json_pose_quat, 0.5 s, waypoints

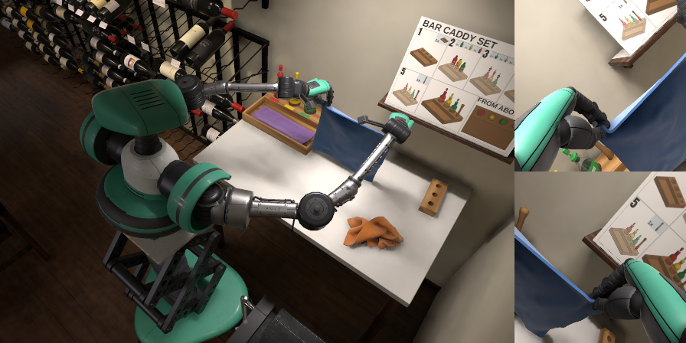R 665 -478 296, 28 7 -96, 94 19 29, 0, tips 13 42 125, 24 49 125, 6 52 126, -10 43 56, -22 42 51. L 668 -223 299, 40 -15 -90, -85 31 -43, 0, tips 11 -45 124, 23 -51 125, 6 -56 126, -10 -43 56, -22 -42 51. Base. Camera -306 -697 1169, 49 41 -77, 63 -78 -1
{"right": {"position": [0.665, -0.478, 0.296], "rotation": [0.087, 0.627, 0.766, 0.115], "gripper": 0.000, "thumb": [0.013, 0.042, 0.125], "index": [0.024, 0.049, 0.125], "middle": [0.006, 0.052, 0.126], "ring": [-0.010, 0.043, 0.056], "little": [-0.022, 0.042, 0.051]}, "left": {"position": [0.668, -0.223, 0.299], "rotation": [0.125, -0.561, 0.798, -0.181], "gripper": 0.000, "thumb": [0.011, -0.045, 0.124], "index": [0.023, -0.051, 0.125], "middle": [0.006, -0.056, 0.126], "ring": [-0.010, -0.043, 0.056], "little": [-0.022, -0.042, 0.051]}, "base": [0.000, 0.000, 0.000]}

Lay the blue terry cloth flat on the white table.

{"right": {"position": [0.508, -0.468, 0.166], "rotation": [0.049, 0.634, 0.768, 0.069], "thumb": [0.021, 0.085, 0.101], "index": [0.016, 0.028, 0.115], "middle": [0.005, 0.032, 0.113], "little": [-0.021, 0.041, 0.051]}, "left": {"position": [0.513, -0.209, 0.168], "rotation": [0.105, -0.565, 0.805, -0.147], "thumb": [0.020, -0.082, 0.101], "index": [0.019, -0.034, 0.116], "middle": [0.005, -0.035, 0.114]}}
